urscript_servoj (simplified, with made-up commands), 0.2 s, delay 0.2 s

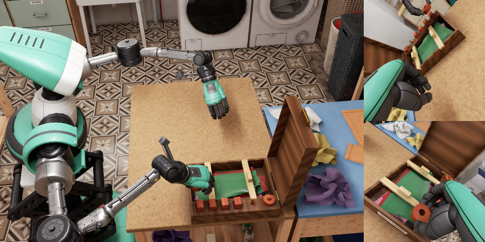R joints 103 92 -82 119 87 -60 31, 496 -330 136, 0 21 -98, 100 4 1, 30, tips 15 24 124, 21 70 125, 4 68 125, -12 63 121, -28 65 110. L joints 103 17 -80 59 112 -66 -62, 643 -30 141, 24 -8 -97, 9 99 -6, 4, tips 15 -38 125, 21 -56 125, 4 -56 125, -12 -57 121, -27 -59 109. Torso joints 178. Base. Camera 333 -1077 1171, 12 71 -70, 98 -20 -4
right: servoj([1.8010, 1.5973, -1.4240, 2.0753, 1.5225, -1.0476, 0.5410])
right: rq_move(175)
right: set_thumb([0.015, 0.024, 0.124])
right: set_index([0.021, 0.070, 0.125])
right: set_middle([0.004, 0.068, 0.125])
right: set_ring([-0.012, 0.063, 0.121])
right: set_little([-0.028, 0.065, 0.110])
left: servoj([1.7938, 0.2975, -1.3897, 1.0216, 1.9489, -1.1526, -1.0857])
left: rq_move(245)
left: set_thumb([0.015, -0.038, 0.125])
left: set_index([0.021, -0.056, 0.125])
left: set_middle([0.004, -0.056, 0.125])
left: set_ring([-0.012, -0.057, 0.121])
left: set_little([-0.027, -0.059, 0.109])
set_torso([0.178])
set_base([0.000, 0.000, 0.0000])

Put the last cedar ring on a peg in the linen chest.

right: servoj([1.7830, 1.5125, -1.4098, 2.0312, 1.2906, -1.1249, 0.9035])
right: rq_move(214)
right: set_thumb([0.017, 0.039, 0.121])
right: set_index([0.021, 0.059, 0.123])
right: set_middle([0.004, 0.063, 0.123])
left: set_thumb([0.015, -0.037, 0.125])
left: set_index([0.021, -0.057, 0.125])
left: set_middle([0.004, -0.057, 0.125])
left: set_ring([-0.012, -0.057, 0.122])
left: set_little([-0.027, -0.060, 0.109])
set_base([0.000, 0.000, 0.0004])
